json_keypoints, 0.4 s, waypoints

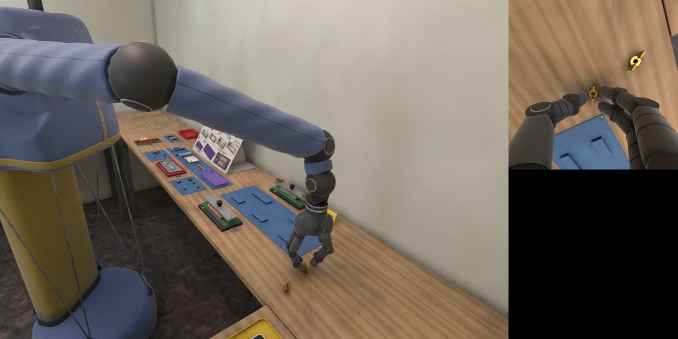R 978 -200 842, 0 0 -100, -97 -25 0, 18, tips 0 -21 177, 15 19 178, -15 20 178. Base. Camera 905 -871 1422, -14 90 -41, 98 17 5
{"arm": {"points": [978.5, -200.0, 961.8, 996.4, -195.0, 841.8, 959.4, -204.5, 841.9], "thumb": [0.0, -21.2, 176.7], "index": [15.2, 19.5, 177.7], "middle": [-15.2, 19.5, 177.7]}, "base": [0.0, 0.0, 0.000]}

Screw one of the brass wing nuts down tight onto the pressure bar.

{"arm": {"points": [977.7, -200.3, 948.8, 996.0, -195.3, 828.7, 958.7, -204.9, 828.8], "thumb": [0.0, -21.5, 176.8], "index": [15.2, 19.8, 177.8], "middle": [-15.2, 19.9, 177.9]}}
